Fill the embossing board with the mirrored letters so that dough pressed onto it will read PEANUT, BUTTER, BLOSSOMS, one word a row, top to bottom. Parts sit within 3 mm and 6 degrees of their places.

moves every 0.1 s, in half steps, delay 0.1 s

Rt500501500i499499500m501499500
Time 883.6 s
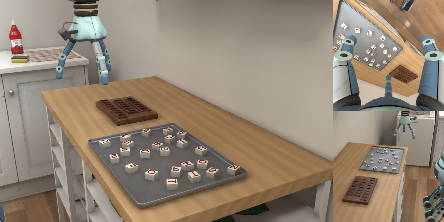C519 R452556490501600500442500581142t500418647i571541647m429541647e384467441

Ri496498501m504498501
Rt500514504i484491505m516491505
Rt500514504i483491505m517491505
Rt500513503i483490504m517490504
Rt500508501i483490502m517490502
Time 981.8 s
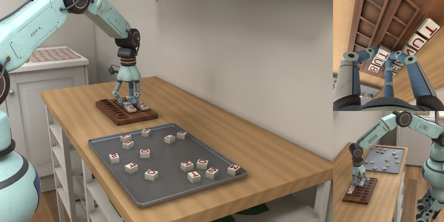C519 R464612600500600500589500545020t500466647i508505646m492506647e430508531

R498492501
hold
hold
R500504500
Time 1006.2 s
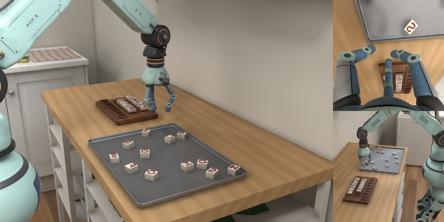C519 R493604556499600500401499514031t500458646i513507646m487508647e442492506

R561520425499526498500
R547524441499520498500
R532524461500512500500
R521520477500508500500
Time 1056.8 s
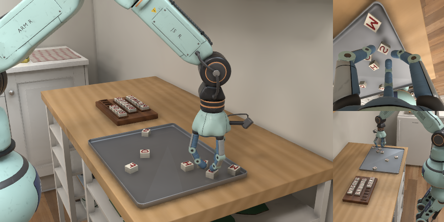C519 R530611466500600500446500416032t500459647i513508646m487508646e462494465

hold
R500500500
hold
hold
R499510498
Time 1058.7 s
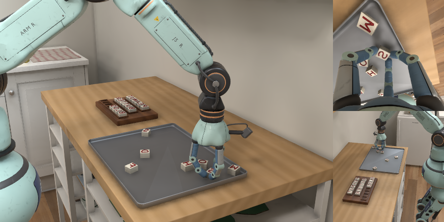C519 R529617466500600500445500417023t500465647i510506647m490506647e464497465

Rt500507499i497498500m502497500
Rt500507498i497497499
Rt500507498i497496499m502496500
Ri497494497m502495499
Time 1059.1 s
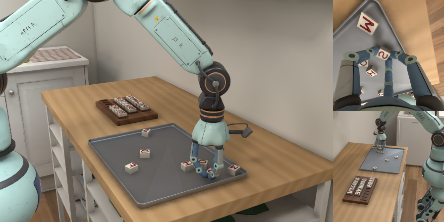C519 R529617466500600500445500417022t500466647i509507648m490506648e464497465

Ri498494498m503494498
hold
R500498500
R500486500
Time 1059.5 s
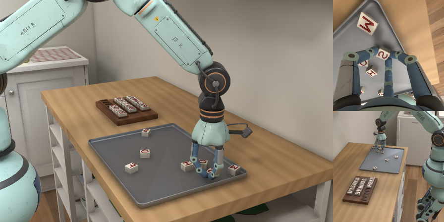C519 R529617466500600500445500417021t500466647i509506648m491506648e464497465

R499472503500498500500
R489458519500488500500
R476452540500478500500
R462456563500466500500
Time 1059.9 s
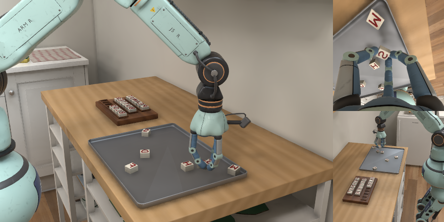C519 R528610469500600500450500413021t500466647i509506648m491506648e461493466

R452466584500454500500
R443482596500444500500
R437496605501440502500
R436500611501438502500
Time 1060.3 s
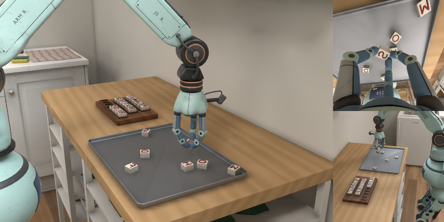C519 R516604488501600500485500401021t500466647i509506648m491506648e452485473

R434500612501436502500
R434500612501438502500
R434500612501438502500
R434500612501436502500
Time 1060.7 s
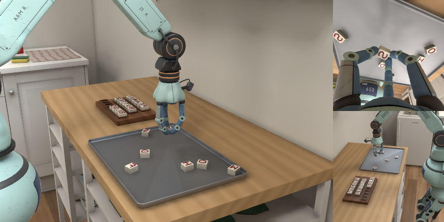C519 R501604513500600499533499406021t500466647i509506648m491506648e445482484

R436500611501436502500
R436500611503438501500
R436500611503438501500
R435500609501438502500
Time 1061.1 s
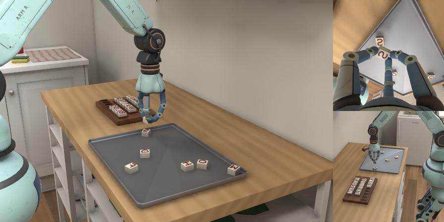C519 R487604537501600499574499432021t500466647i509506648m491506648e438482495

R436500611501438502500
R436500611501438502500
R434502612501438502500
R436502611504440502500
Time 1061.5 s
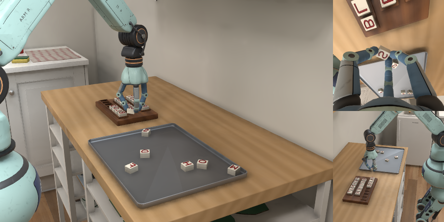C519 R470604565501600499598499480021t500466647i509506648m491506648e431486510

R436500611504438502500
R436502608501438502500
R439506604501442502500
R449510590503450501500
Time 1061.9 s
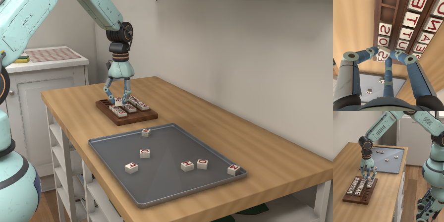C519 R457604586500600499598500521021t500466647i509506648m491506648e426492520

R461510568503462501500
R473508546501474502500
R484506527500484500500
R494506513
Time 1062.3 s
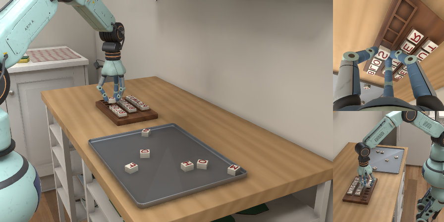C519 R449606599500600499589501546021t500466647i509506648m491506648e422500529

R498506504
R500506500503500501500
hold
hold
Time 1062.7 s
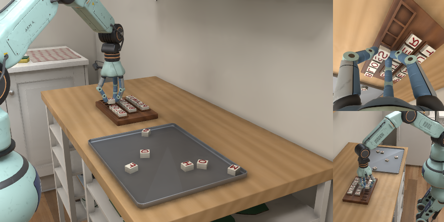C519 R449607601500600500588500548021t500466647i509506648m491506648e422501530

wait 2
R502502499
R503504498500502500500
R503508498
R502512499
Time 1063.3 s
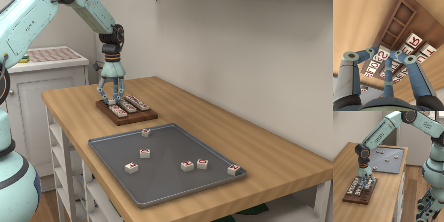C519 R449608600500600500588500547021t500466647i509506648m491506648e422501530

R500514500
R500514500
R500512500
R500508500
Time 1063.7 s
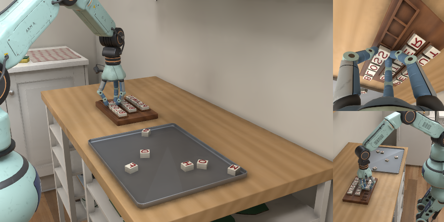C519 R449611600500600500588500547021t500466647i509506648m491506648e423502531

R500506500
hold
hold
Rt500494500i503501500m497501500
hold
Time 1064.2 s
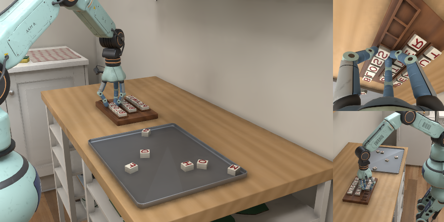C519 R449612600500600500588500547021t500465647i510505648m491505648e423503531

Rt500494500
Rt500494500i502502500m498502500
Rt500497500i502502500m498502500
Rt500499500
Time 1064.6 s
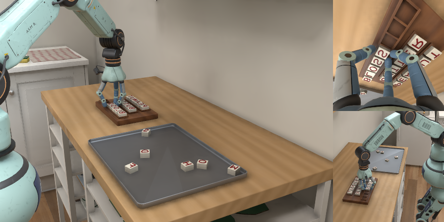C519 R449612600500600500588500547030t500457647i512506647m488507647e423503531

Rt500501500
Ri500500501m500500501
Rt500501500
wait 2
Ri500499500
R500498500m500499500
R501486502
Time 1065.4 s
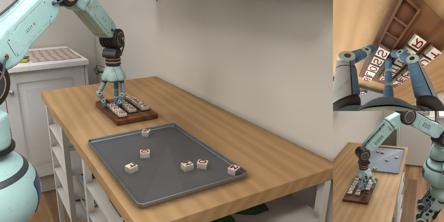C519 R449612600500600500588500547031t500458647i513507648m488507648e423503531

R504472500i500500499m500500499
R514464481500504500500t500501500i501501499m499501499
R527464461500508500500
R541478438498510501500
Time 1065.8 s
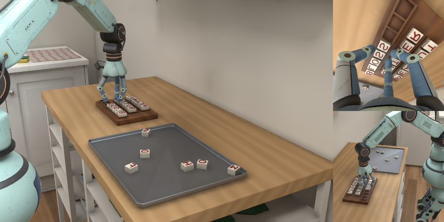C519 R452606598500600501589500545031t500458647i513507647m488507647e423500529

R553494420498514501500i500501500
R565500406500518500500
R570500395499518498500
R573498391499520498500
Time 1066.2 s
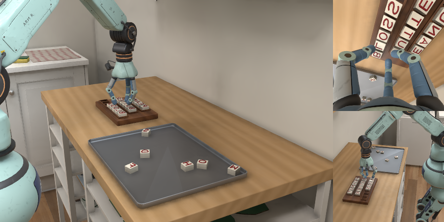C519 R464604579500600501594500535032t500459647i513508647m487507647e428492519

R573498391498520501500
R573500391498520501500
R573502391499520498500
R572500394499520498500
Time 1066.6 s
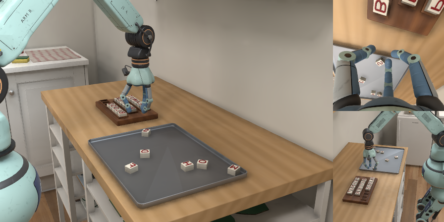C519 R481604555499600501598500520032t500459647i513508647m487507647e435486506

R573500391497520499500
R571500392497518499500
R573500391499520498500
R574500393499520498500
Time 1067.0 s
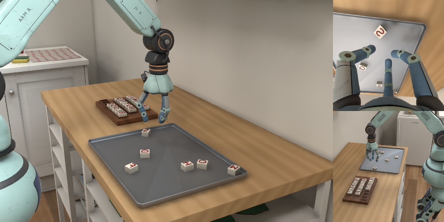C519 R497604531500600500600500505032t500459647i513508647m487507647e441484495

R574500393498520501500
R574500393498520501500
R572500394499520498500
R570506395499518498500
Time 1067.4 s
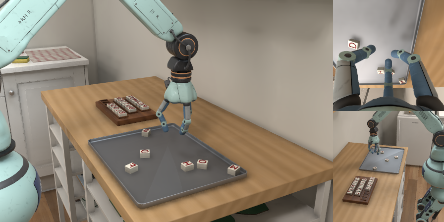C519 R515604504499600501599501488032t500459647i513508647m487507647e451487482

R568512399499518498500
R557518415499516498500
R544522436499512498500
R529522457497508499500
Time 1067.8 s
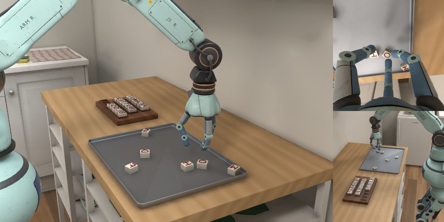C519 R528608484499600501597501476032t500459647i513508647m487507647e459493473

R519518474497504499500
R509514487499502498500
R502510496
hold
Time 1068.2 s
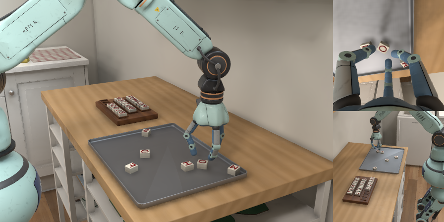C519 R531611481500600500596500474032t500459647i513508647m487507647e462496472

R500502500
hold
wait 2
R499510503500502500500
R497520502500504500500
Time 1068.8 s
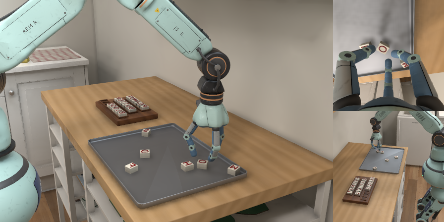C519 R531611481500600500596500474032t500459647i513508647m487507647e462496472

R498524501
R500522500
R500516500
R500510500
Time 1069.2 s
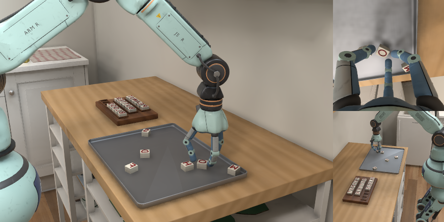C519 R530616481500600500596500472032t500459647i513508647m487507647e464498472

hold
hold
hold
Rt500507500i497498500m503499500
hold
